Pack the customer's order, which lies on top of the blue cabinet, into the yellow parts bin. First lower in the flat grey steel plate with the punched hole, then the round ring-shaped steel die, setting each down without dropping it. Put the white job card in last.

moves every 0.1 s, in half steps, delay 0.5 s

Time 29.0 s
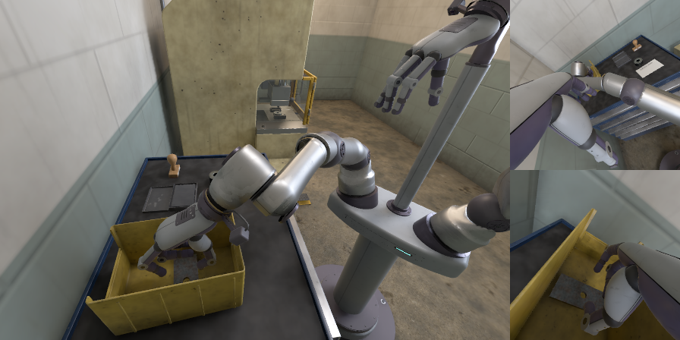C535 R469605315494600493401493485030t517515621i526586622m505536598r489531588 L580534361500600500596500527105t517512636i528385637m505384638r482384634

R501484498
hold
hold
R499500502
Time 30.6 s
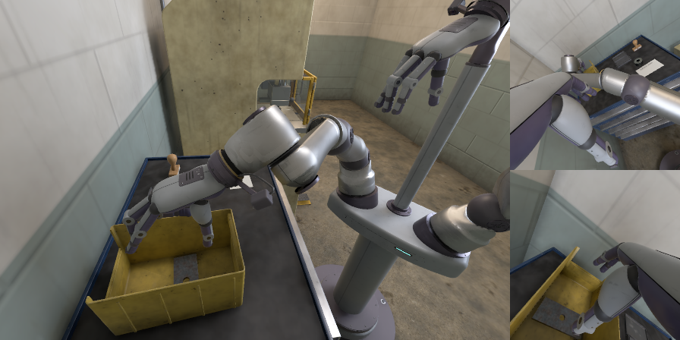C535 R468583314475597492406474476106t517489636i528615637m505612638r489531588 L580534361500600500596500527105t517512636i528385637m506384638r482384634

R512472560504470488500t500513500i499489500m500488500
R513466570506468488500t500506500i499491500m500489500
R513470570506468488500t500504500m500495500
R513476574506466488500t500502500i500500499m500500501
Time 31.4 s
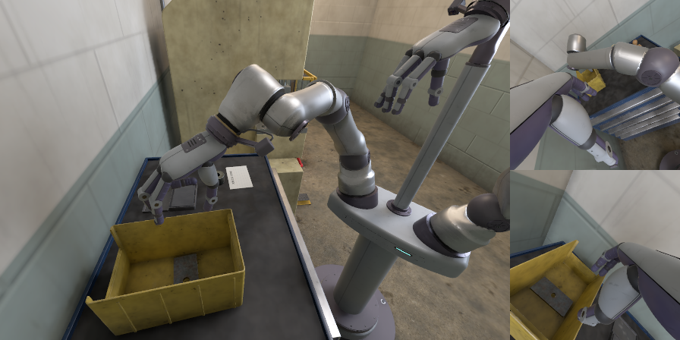C535 R472576329487599493413485452074t517507637i527597638m506597638r489531588 L580534361500600500596500527105t517512636i528385637m506384638r482384634

R504530597502468496500t500498500
R501540598501468498500
R502544596500470500500
R500546595499470502500
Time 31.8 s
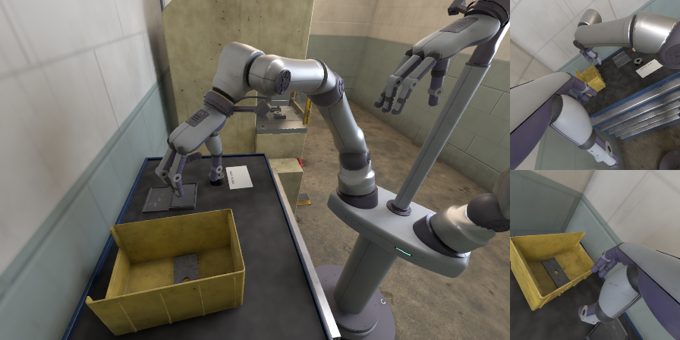C535 R474574347495600495428493431069t517510637i527595638m506595638r489531588 L580534361500600500596500527105t517512636i528385637m505384638r482384634

R500546595497470501500
R501546593500470500500
R501546593500470500500
R500548595499470502500
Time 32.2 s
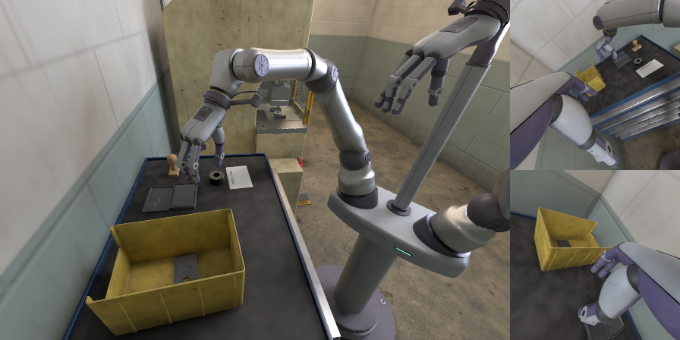C535 R475581367498600494447494415069t517509637i526595638m506595638r489531589 L580534361500600500596500527105t517512636i528385637m506384638r482384634

R501544590499472502500
R501526555500482500500
R500510518
hold
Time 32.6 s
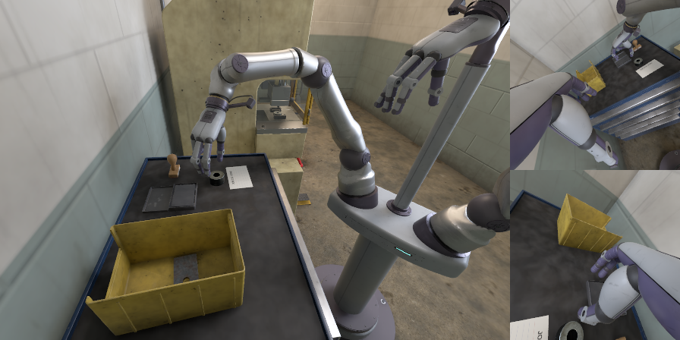C535 R475591387498600493468492406070t517509637i526595638m505595638r489531589 L580534361500600500596500527105t517512636i528385637m505384638r482384634

hold
R499512497500502500500t500504500i500495500m500495500
R498522495500504500500t500509500m500495499r500499498
R498530495500504500500t500502500i500498500m500498500r500500499
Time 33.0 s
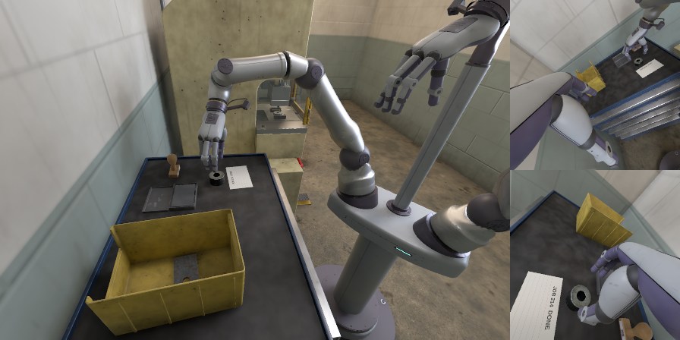C535 R475598402498600491484491402070t517509637i526595638m505595638r489531589 L580534361500600500596500527105t517512636i528385637m506384638r482384634

R500534496500504500500t500505500i500497500m500497500
R501536498t500499500i500499500m500499500
R501536498
R500536500
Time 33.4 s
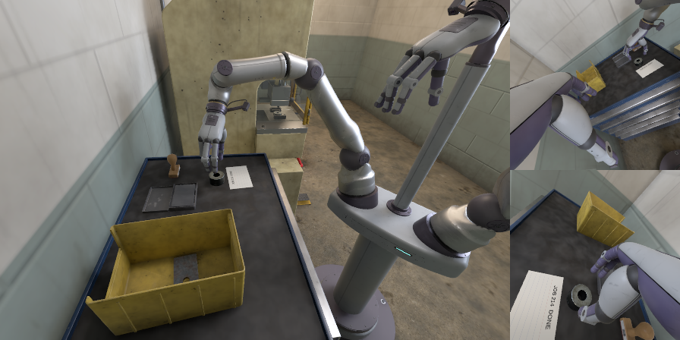C535 R475600402498600491483491402065t517511637i526592638m506592638r489531589 L580534361500600500596500527105t517512636i528385637m505384638r482384634

R500534500
R499520502
hold
hold
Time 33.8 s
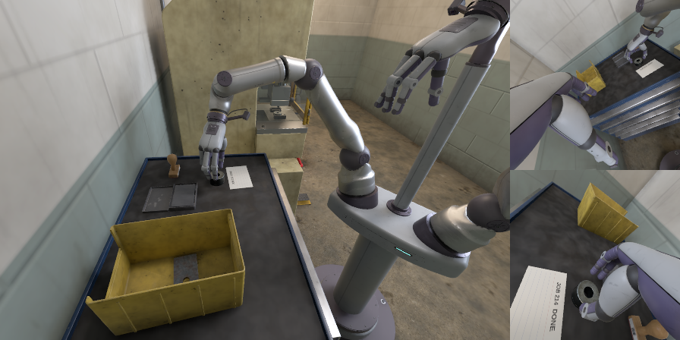C535 R475607401498600491480491402058t517515637i526589638m506589638r489531588 L580534361500600500596500527105t517512636i528385637m505384638r482384634

hold
Rt500503500i500497500m500498500
Rt500508500i499492500m500492500
Rt500512500i499488500m500488500
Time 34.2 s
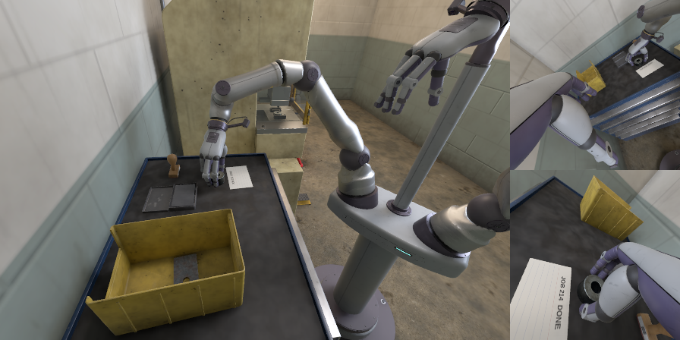C535 R475613401498600491480491402059t517514637i526589638m505590638r489531588 L580534361500600500596500527105t517512636i528385637m505384638r482384634

Rt500503500i500498500m500499500
Rt501513498i500496499m500497499r500499497
Rt502527493i499489497m500490496r500498495
Rt503536488i499482495m500483494r500499495
Rt503534489i499481496r500499495
Rt503536488i498478495m500480493r500499495
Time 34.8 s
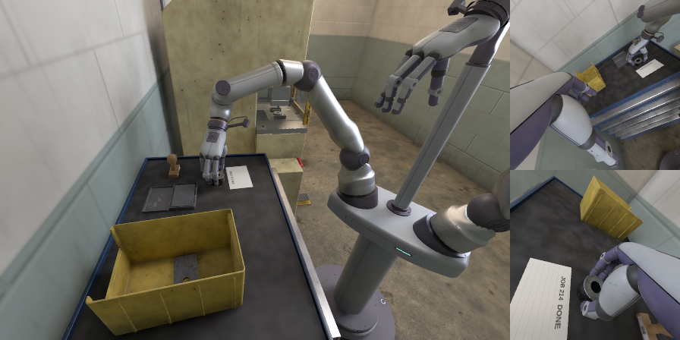C535 R475613401498600491480491402046t517520637i525582638m506582638r489531588 L580534361500600500596500527105t517512636i528385637m505384638r482384634

Rr500499495
Rt503535489m500480494r500499495
R500496500t502532490i498481495m500483494r500499495
R500484500t502530491i499482496m500484495r500500495
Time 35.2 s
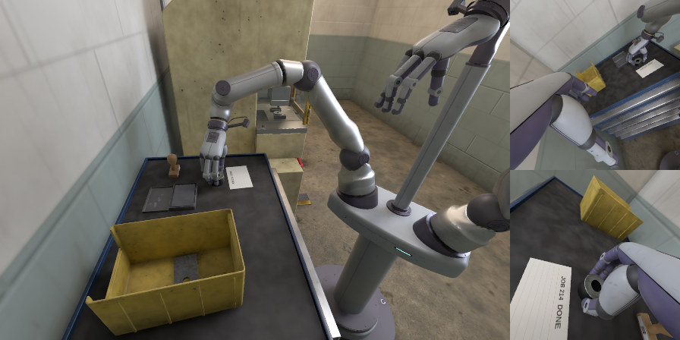C535 R475613401498600491480491402042t517524636i525582637m506582637r489529583 L580534361500600500596500527105t517512636i528385637m506384638r482384634

R500466496t502528492i499484496m500486495r500500496
R500444487500502500500t501526493i499485497m500486496r500500497
R499428475t501525493m500487496r500500498
R502422454499504502500i499486497
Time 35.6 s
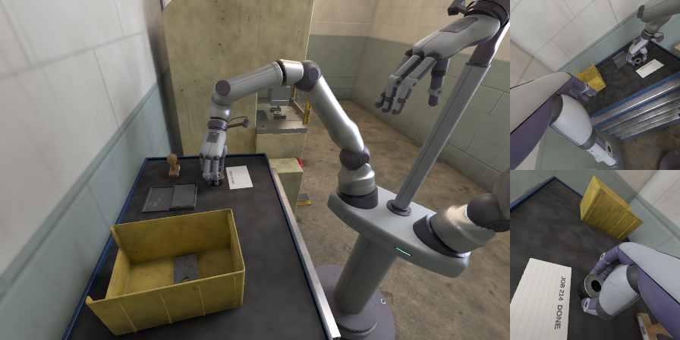C535 R475613401498600491480491402042t517523637i525581638m506582637r489528577 L580534361500600500596500527105t517512636i528385637m506384638r482384634

R500426435499506502500t501524494m500488496
R501432420501508503500m500487496
R499440414500508504500t501526493i499485497
R501440411498508504500
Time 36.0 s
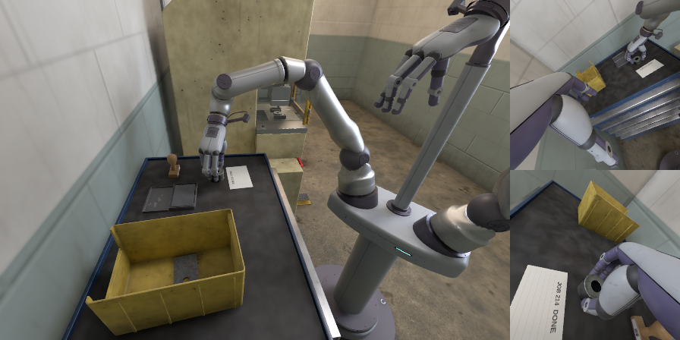C535 R475606400498600491480491402042t517523637i525581638m506582637r489528572 L580534361500600500596500527105t517512636i528385637m506384638r482384634

R499440410498508504500
R500442408498508504500t502528493i499484497m500486496
R501448406496508503500
R500460403495510504500
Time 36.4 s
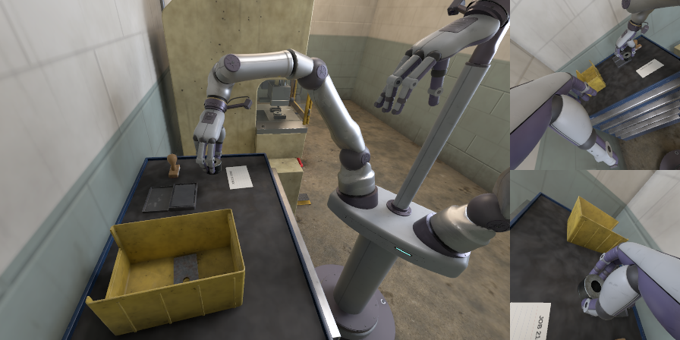C535 R475591387497600492476491403042t517523637i525581638m506582637r489528571 L580534361500600500596500527105t517512636i528385637m505384638r482384634

R498474400495510506500
R497488397492510507500t502527493i499486497m500487496
R498500395492510507500
R498510395490510506500
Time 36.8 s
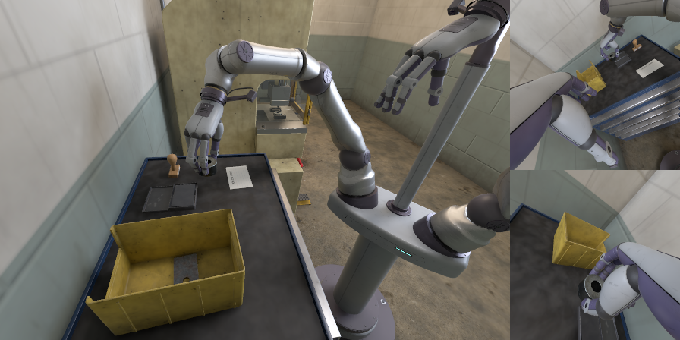C535 R475578367494599491470490405042t516523637i525581638m505581637r489528571 L580534361500600500596500527105t517512636i528385637m505384638r482384634

R498518395489508508500t502526493i499487497m500488496
R496520399489508508500
R497518406490510506500
R499512441
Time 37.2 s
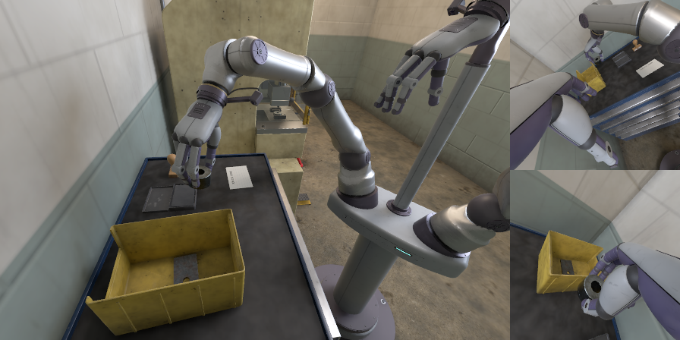C535 R475572346490599488463485408042t516522637i525581638m506581638r489528571 L580534361500600500596500527105t517512636i528385637m506384638r482384634

R499502479498502504500
hold
hold
R499510502
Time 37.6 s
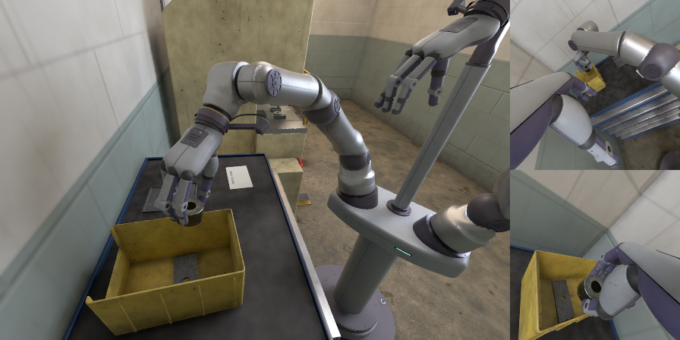C535 R475575323484597482458477412042t516522637i525581638m505581637r489528571 L580534361500600500596500527105t517512636i528385637m506384638r482384634

R496524503502500496500
R495542502504500493500
R495556497506500492500
R495560497506500492500
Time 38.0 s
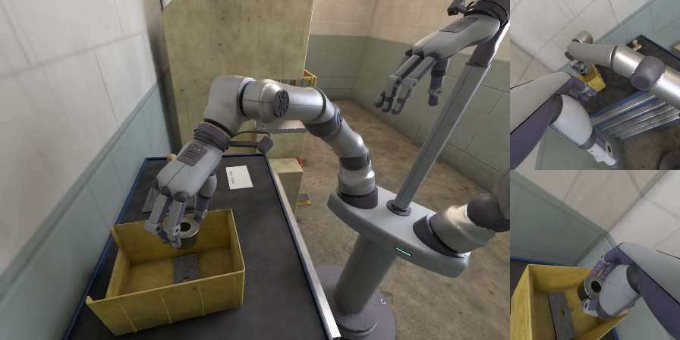C535 R474577315482596481456474414042t517522637i525581638m506581637r489528571 L580534361500600500596500527105t517512636i528385637m506384638r482384634

R495558497506500492500
R494554499505500494500
R492554498505502494500
R494550499505502494500
